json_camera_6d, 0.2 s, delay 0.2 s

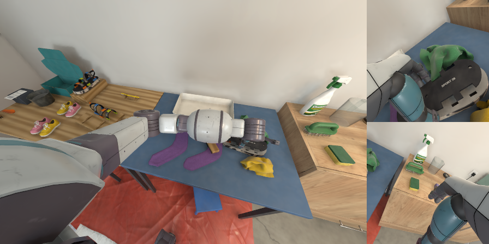R 698 241 225, 0 66 75, 48 -66 58, 119, tips 21 -14 152, 30 130 154, 6 130 155. L 333 101 707, 1 66 75, -36 70 -61, 70, tips 22 -13 153, 34 -104 154, 9 -101 154. Base. Head 29 49. Camera 658, 0 -66 -75
{"right": {"position": [0.698, 0.241, 0.225], "rotation": [-0.879, -0.357, 0.316, 0.477, -0.661, 0.580], "gripper": 0.119, "thumb": [0.021, -0.014, 0.152], "index": [0.030, 0.130, 0.154], "middle": [0.006, 0.130, 0.155]}, "left": {"position": [0.333, 0.101, 0.707], "rotation": [0.933, 0.262, -0.246, -0.359, 0.703, -0.613], "gripper": 0.070, "thumb": [0.022, -0.013, 0.153], "index": [0.034, -0.104, 0.154], "middle": [0.009, -0.101, 0.154]}, "base": [0.000, 0.000, 0.000], "head": [0.498, 0.850]}

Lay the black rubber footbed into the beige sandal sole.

{"right": {"position": [0.698, 0.241, 0.225], "rotation": [-0.879, -0.357, 0.316, 0.477, -0.661, 0.579], "gripper": 0.119, "thumb": [0.021, -0.014, 0.152], "index": [0.030, 0.130, 0.154], "middle": [0.006, 0.130, 0.155]}, "left": {"position": [0.337, 0.115, 0.719], "rotation": [0.933, 0.260, -0.251, -0.361, 0.704, -0.612], "gripper": 0.055, "thumb": [0.022, -0.026, 0.152], "index": [0.033, -0.098, 0.154], "middle": [0.009, -0.096, 0.153]}, "base": [0.000, 0.000, 0.000], "head": [0.501, 0.849]}
